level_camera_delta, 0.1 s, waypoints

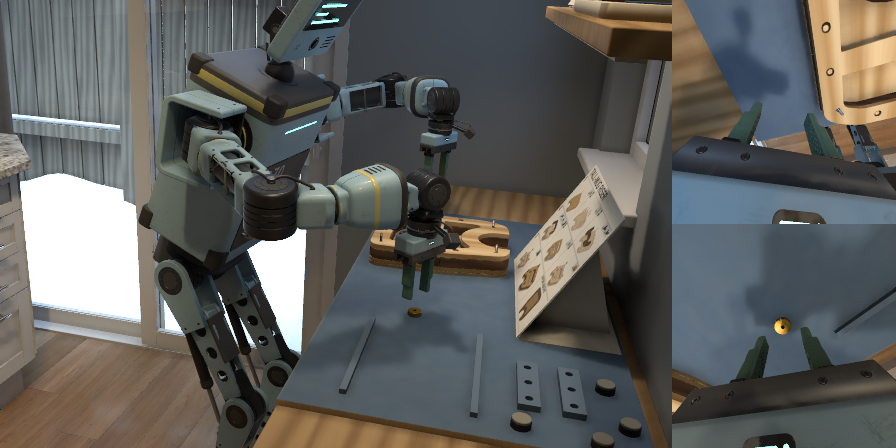R 192 568 1265, 0 100 1, -69 0 -72, 46. L 300 483 1838, 0 100 0, -67 0 -74, 60. Base. Camera 638, 2 33 94, 100 -5 0

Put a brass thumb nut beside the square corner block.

R500504501500500500500 L499499500 B500500500
